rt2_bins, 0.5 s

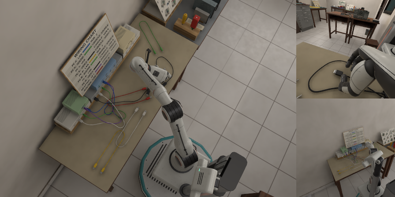R 480 -438 27, 2 -45 -90, -100 -3 0, 15, tips 25 41 155, 24 93 156, 9 62 105, -14 57 94, -31 55 84. Base. Camera 204 416 1973, 13 -31 -94, -85 -52 6

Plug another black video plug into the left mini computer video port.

0 130 215 142 128 129 174 234 129 130 128 128 126 128 128 128 128 128 128 128 128 128 128 128 128 128
